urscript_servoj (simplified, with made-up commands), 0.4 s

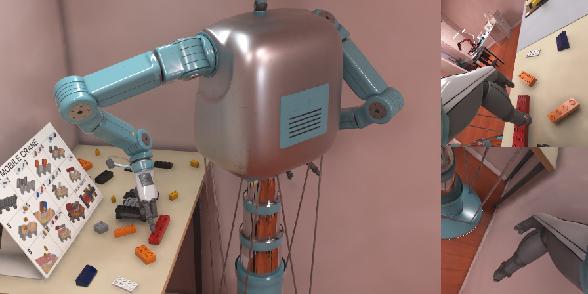R joints -51 14 -4 123 -2 -52 -10, 93 -275 -11, -28 -30 -91, 87 33 -38, 96, tips 15 -12 123, 21 106 124, 4 106 125. L joints 60 74 -124 126 -112 71 47, 76 372 71, -1 0 -100, 98 -20 -1, 52, tips 15 -2 125, 15 -95 127, 6 -44 74. Torso joints 434. Base. Camera -1142 999 982, 72 -53 -45, -59 -80 -1
right: servoj([-0.8840, 0.2510, -0.0753, 2.1469, -0.0411, -0.9129, -0.1749])
right: rq_move(0)
right: set_thumb([0.015, -0.012, 0.123])
right: set_index([0.021, 0.106, 0.124])
right: set_middle([0.004, 0.106, 0.125])
left: servoj([1.0559, 1.2922, -2.1669, 2.1911, -1.9493, 1.2440, 0.8225])
left: rq_move(117)
left: set_thumb([0.015, -0.002, 0.125])
left: set_index([0.015, -0.095, 0.127])
left: set_middle([0.006, -0.044, 0.074])
set_torso([0.434])
set_base([0.000, 0.000, 0.0000])

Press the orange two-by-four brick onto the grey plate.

right: servoj([-0.8830, 0.2511, -0.0755, 2.1460, -0.0409, -0.9135, -0.1750])
left: servoj([0.9502, 1.4632, -2.2043, 2.1439, -1.9532, 1.0248, 0.8066])
left: rq_move(113)
left: set_thumb([0.015, -0.001, 0.125])
left: set_index([0.015, -0.097, 0.125])
set_base([0.000, 0.000, 0.0001])
